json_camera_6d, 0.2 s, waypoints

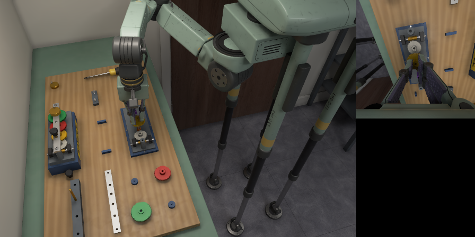R -129 -8 930, -1 67 74, -99 8 -8, 12. Base. Camera 791, 1 -67 -74
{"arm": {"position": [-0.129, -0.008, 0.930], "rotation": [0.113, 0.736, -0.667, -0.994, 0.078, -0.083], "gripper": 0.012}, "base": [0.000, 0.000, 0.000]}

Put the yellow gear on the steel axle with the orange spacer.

{"arm": {"position": [-0.128, -0.004, 0.934], "rotation": [0.113, 0.736, -0.668, -0.994, 0.083, -0.077], "gripper": 0.000}, "base": [0.000, 0.000, 0.000]}
